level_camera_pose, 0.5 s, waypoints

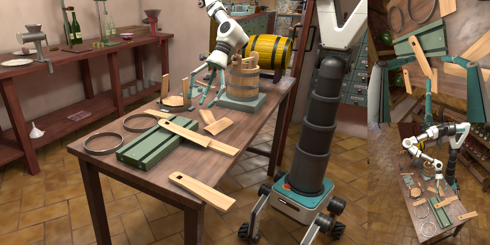R 64 382 943, -39 84 -36, 86 48 19, 80, tips 0 -47 199, 40 24 199, -40 23 199. Base. Camera 517, 0 45 89, 100 0 0
R516596486461584464586548519080t500500500i500500500m500500500 B500500500

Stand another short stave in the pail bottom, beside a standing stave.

R528615482458587474552547571081
